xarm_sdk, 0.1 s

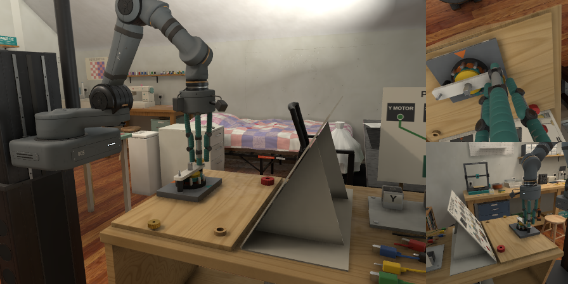R 478 112 90, 0 0 -100, -43 90 0, 33. Base. Camera 891 -716 330, -40 90 -20, 92 40 -2
arm.set_servo_cartesian([477.9, 111.9, 90.2, 179.9, -0.1, -154.7])
arm.set_gripper_position(219)
base.move(0.0, 0.0, 0.0)

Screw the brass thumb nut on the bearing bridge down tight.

arm.set_servo_cartesian([478.9, 112.2, 90.4, 179.9, -0.1, -130.2])
base.move(-0.2, 0.0, 0.0)
